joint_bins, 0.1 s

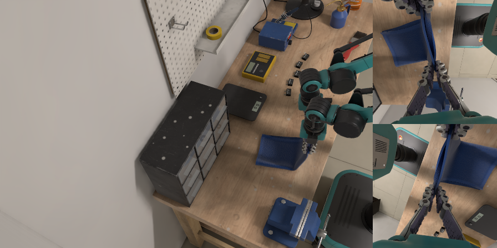R joints -27 22 121 2 98 -76, 447 48 152, -14 -3 -99, 96 23 -14, 7. L joints -1 4 126 0 90 -75, 420 169 153, 0 0 -100, -97 -24 0, 7. Torso joints 100. Camera 340 890 1366, 39 -43 -82, -87 -48 -16

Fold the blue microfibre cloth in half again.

129 144 124 129 135 126 11 130 141 130 128 130 126 0 128
